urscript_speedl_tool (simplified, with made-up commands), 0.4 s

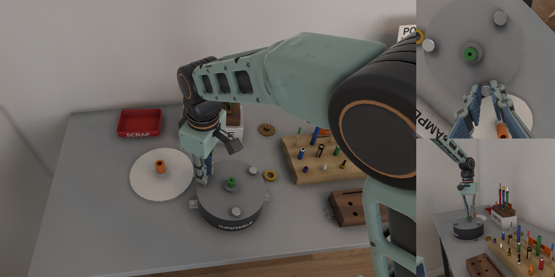R -19 605 415, -1 100 0, -47 0 -88, 19. Base. Camera 695, -1 76 65, 100 2 0

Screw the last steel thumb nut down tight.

speedl(in_tool([-0.001, 0.000, 0.000, 0.00, 0.01, 0.02]), a=5)
rq_move(189)
set_base([0.000, 0.000, 0.000])
